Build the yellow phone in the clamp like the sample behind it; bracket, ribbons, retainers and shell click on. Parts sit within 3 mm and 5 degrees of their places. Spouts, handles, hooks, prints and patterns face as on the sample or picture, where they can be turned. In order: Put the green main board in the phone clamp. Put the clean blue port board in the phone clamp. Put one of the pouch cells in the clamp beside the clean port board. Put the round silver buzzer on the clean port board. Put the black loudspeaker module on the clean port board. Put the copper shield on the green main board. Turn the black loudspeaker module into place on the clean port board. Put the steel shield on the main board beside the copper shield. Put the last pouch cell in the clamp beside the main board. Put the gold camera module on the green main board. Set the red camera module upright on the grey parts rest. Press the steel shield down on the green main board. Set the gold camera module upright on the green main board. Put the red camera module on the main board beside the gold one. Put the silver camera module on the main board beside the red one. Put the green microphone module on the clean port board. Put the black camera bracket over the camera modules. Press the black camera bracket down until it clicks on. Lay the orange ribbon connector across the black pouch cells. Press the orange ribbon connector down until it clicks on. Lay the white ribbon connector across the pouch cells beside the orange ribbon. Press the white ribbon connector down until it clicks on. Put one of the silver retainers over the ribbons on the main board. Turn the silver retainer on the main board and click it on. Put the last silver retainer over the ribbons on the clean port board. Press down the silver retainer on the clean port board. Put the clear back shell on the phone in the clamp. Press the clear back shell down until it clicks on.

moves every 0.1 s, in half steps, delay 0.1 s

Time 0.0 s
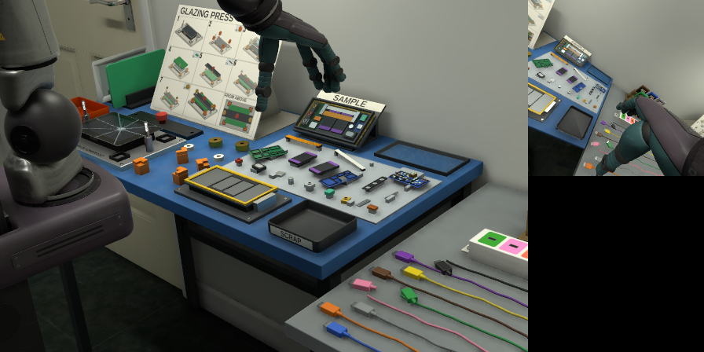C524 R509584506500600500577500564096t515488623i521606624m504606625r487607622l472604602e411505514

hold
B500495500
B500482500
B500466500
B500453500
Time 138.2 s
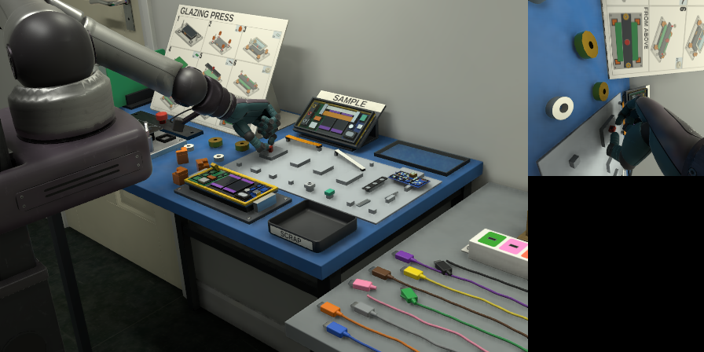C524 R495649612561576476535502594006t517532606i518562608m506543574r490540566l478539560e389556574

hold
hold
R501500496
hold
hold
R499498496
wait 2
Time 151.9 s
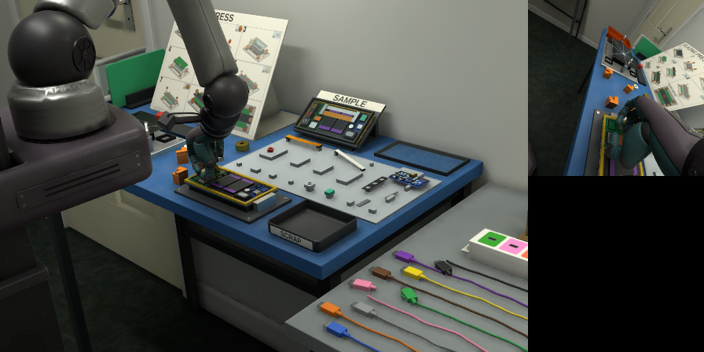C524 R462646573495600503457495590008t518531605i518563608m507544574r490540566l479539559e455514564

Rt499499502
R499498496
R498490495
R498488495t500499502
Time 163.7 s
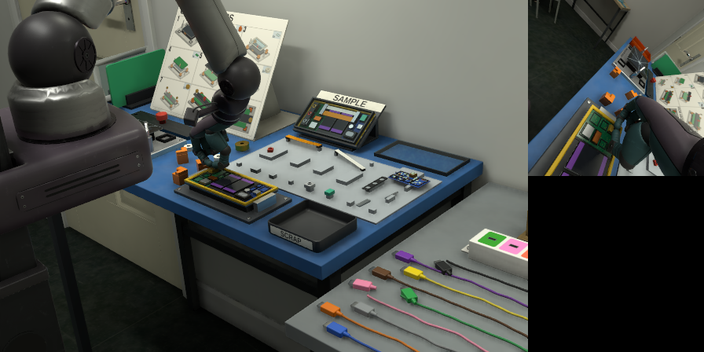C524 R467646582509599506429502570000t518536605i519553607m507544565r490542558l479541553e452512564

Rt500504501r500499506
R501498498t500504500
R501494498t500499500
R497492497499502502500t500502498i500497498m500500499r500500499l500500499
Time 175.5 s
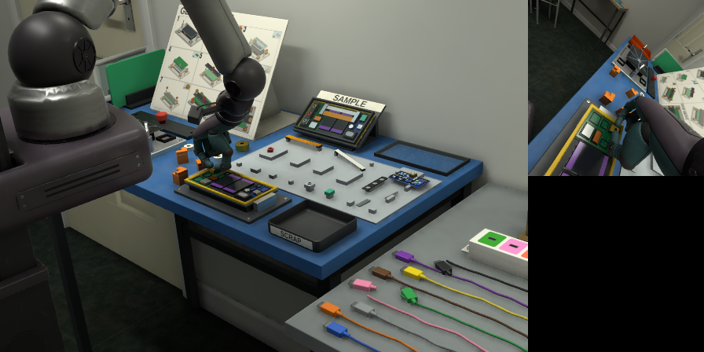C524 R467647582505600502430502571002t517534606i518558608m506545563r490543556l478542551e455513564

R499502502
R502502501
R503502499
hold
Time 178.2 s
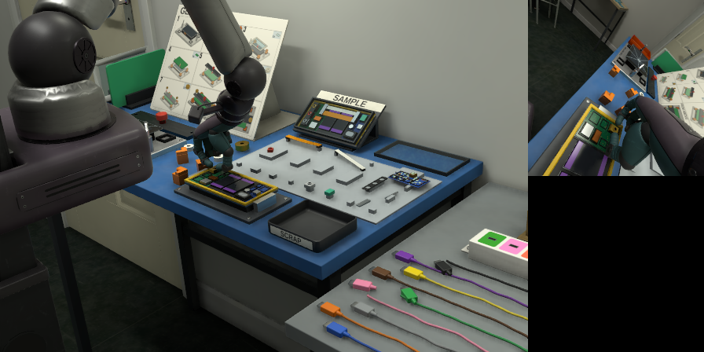C524 R468647583505600502430502571007t518531606i518562608m506544566r490542558l478540552e455513564

Rm500500505r500497504l500500502
Rm500499505r500499504l500501503
Rr500501504
Rr500500502l500500503
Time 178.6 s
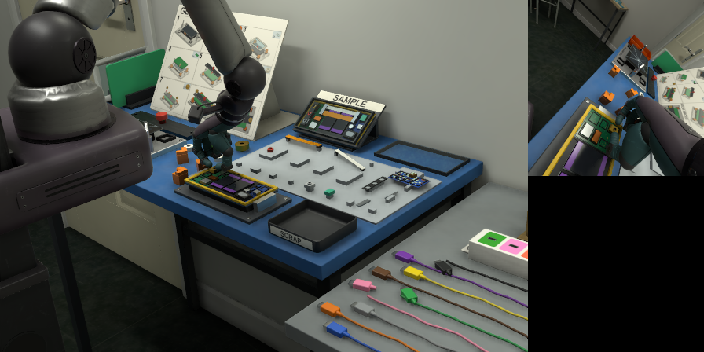C524 R467647583505600502430502571007t518532606i518562608m506544573r490540563l478539556e455513564

Rr500500502
R498500495
R496502494
hold
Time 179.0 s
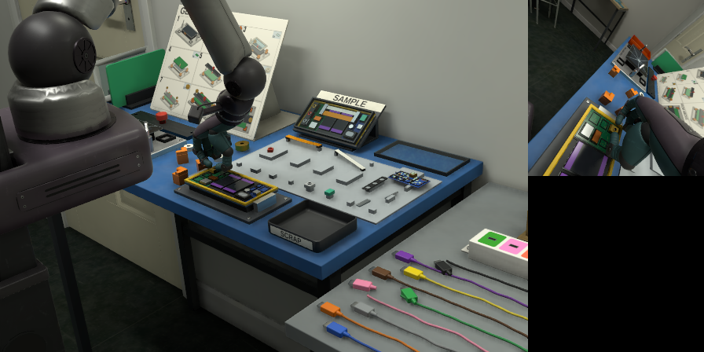C524 R467647583505600502430502571006t518532606i518562608m506543574r490540566l478539559e455513564

hold
hold
Rt500505500i500495500
hold
Ri500495500
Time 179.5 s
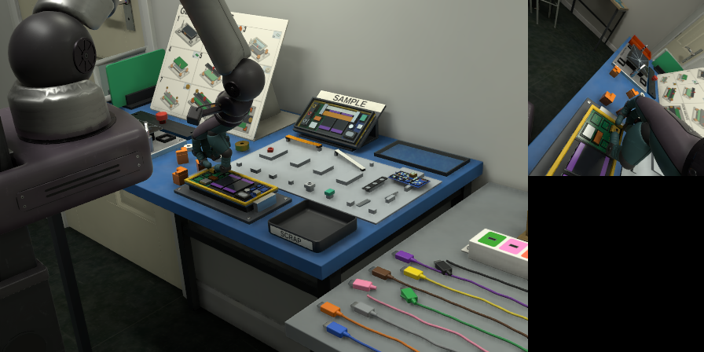C524 R467647582505600502430502571003t518534606i518560608m507543574r490540566l478539559e455513564

Rt500498500i501495500
Rt500499499i501498499l501500500
Rt500502498i501496497m500500497r500500497l501500498
Ri500498498
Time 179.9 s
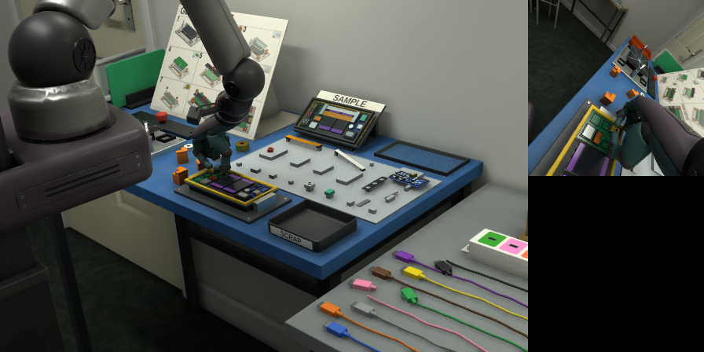C524 R467647582505600502430502571002t518533606i519557608m507543574r490540566l479539559e455513564

Rt500505498i500497498m500500497r500500497l500500497
Ri500496498m500500497r500500497
R501498496i501495498m500500497r500500497l501500498
Rt501505498m500500497r500500497l501501498
R501498496503500497500m500500497r500500497l501501498
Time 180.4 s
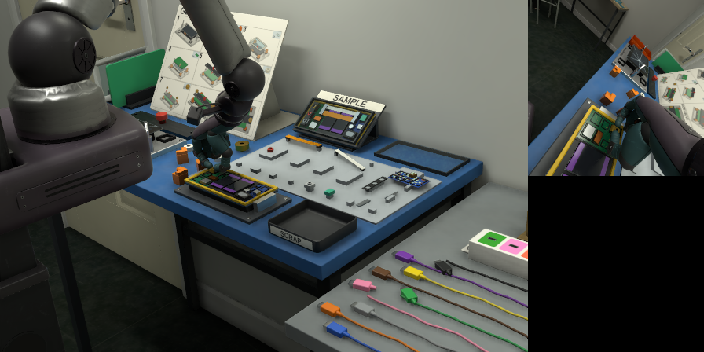C524 R467647582505600502430502571002t518534606i518558608m507543569r490540562l479539556e455513564

R501498496506500494500
Rm500500497r500501497l500500498
R501498498
R501500498503500499500
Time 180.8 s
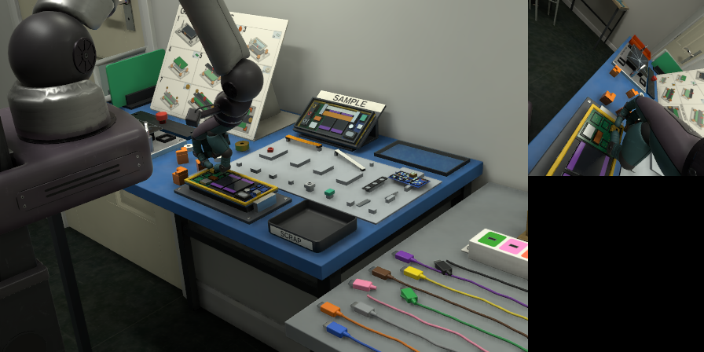C524 R467647582507600505430502571002t518534606i519557608m507543566r490540559l479540553e455513563

Rm500501498r499501499l500501499
hold
hold
R499498497m500501499r500501499l500501499
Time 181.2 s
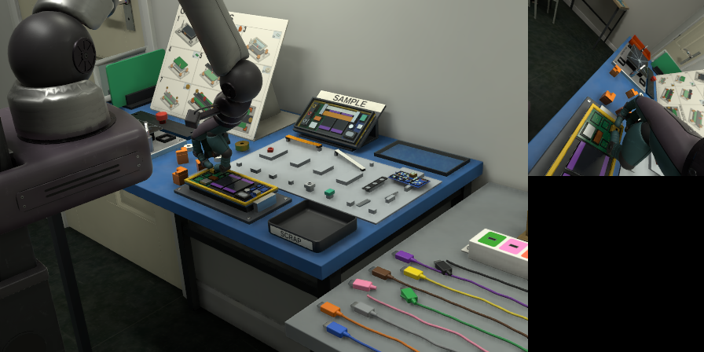C524 R467647582508600506430501571002t518534606i519557608m507544563r490542557l478541552e455513563

R499496497503500499500
R499496497506500496500
R499496496507500492500
hold
hold
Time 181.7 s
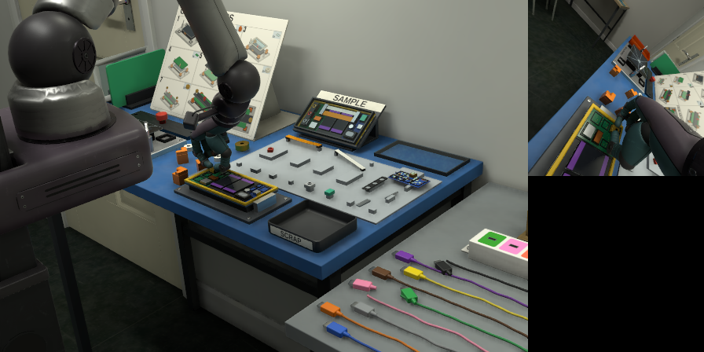C524 R467647582510599508430501571002t518534606i519558608m507545563r490542556l478542551e455512563

hold
hold
R501500498499500504500i501494497r500501500
R501502498496500505500t500507497i501492496
R501504496496498505500i501492495
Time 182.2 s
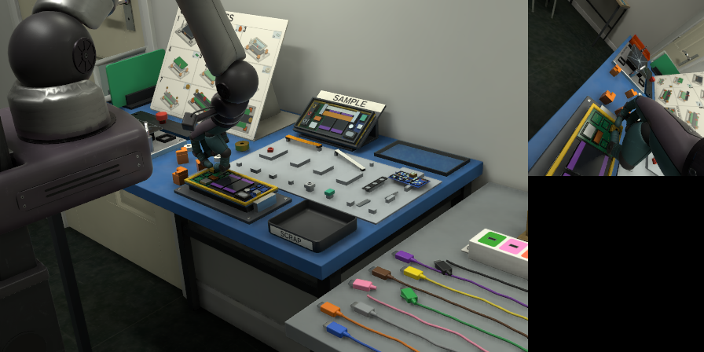C524 R467647582510599508430502571002t518534606i519557608m507545563r490543556l478542551e455512563

R503502497497496503500t501508496i502491495
R504502495499494502500
R504502495500494500500
R503502497500498500500
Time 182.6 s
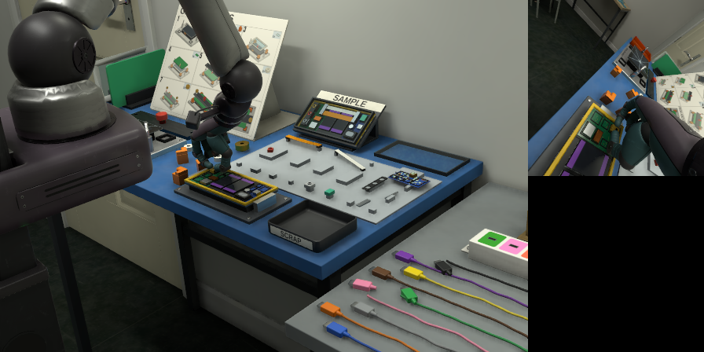C524 R467647582508599507428501569002t518534606i519558608m507545563r490543556l478542551e455513563

R503500499501502498500
R501500498500506500500
R501500498500506500500
hold
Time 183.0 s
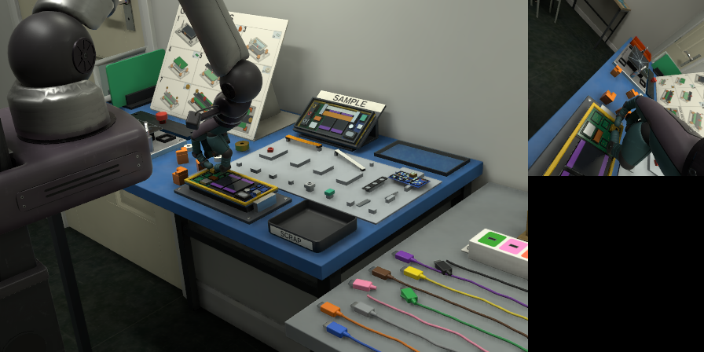C524 R467647582509599507429501570002t518534606i520558608m507545563r490543556l478542551e455513563

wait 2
Rt500507497
R500498500i500492496
Rt500506498
hold
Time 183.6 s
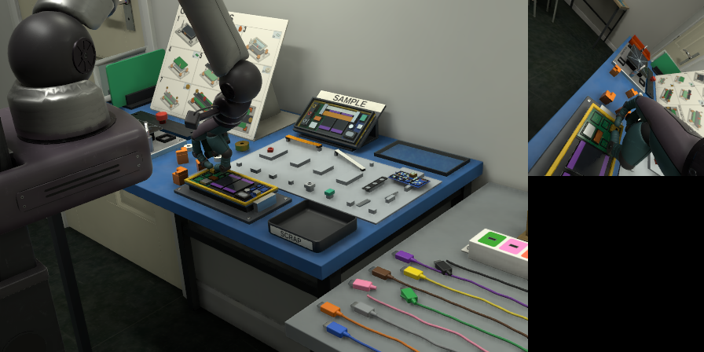C524 R467647582508599506430501571002t518534606i519558608m507545563r490543556l478542551e455513563

Rt501506498i502493496
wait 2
R499500497t500503499i500496498
Rt499500500i499500500
Rt499498500i499502500
Rt500496501i499504500
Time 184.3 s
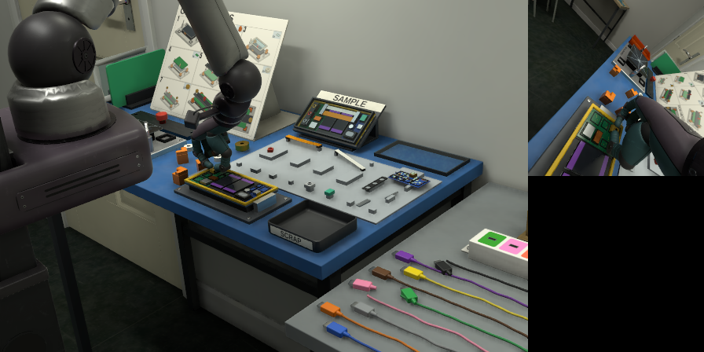C524 R467647582509599507430501571003t518534607i519557609m507545563r490543556l478542551e455513563

Rt500496500
Rt500499500i500504500m500499503r500499502l500499502
Rm500498507r500497504l501498503
Rm500498507r500497504l501497504
